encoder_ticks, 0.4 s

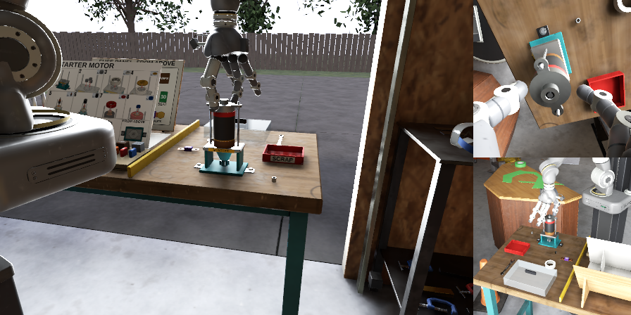R joints 25 13 19 116 -22 61 -20, 511 -60 192, 0 0 -100, 100 1 0, 67, tips 0 -46 175, 30 125 157, 0 45 178, -30 125 157. Torso joints 787. Base. Camera -167 -529 329, 79 50 -34, 54 -84 1
2330,2198,2267,3366,1799,2740,1826,67,0,-46,175,30,125,157,0,45,178,-30,125,157,787,0,0,2048

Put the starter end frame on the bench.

2332,2198,2266,3367,1803,2736,1825,56,0,-38,175,30,125,157,0,37,178,-30,126,156,787,0,0,2048
